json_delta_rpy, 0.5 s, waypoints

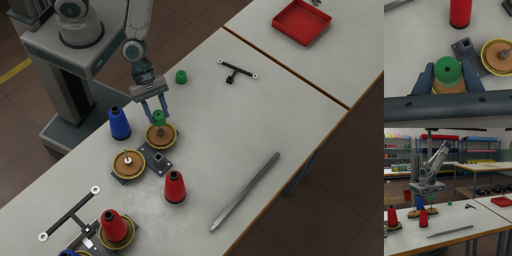R 494 -190 151, 54 -39 -75, -58 -82 0, 42. Base. Camera 911 -770 1264, -23 46 -86, 89 46 0

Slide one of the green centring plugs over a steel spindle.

{"arm": {"position": {"x": 0.0, "y": 0.4, "z": -15.6}, "grip": 0.29}, "base": {"forward": 0.4, "left": 0.0, "turn_left": 0.0}}
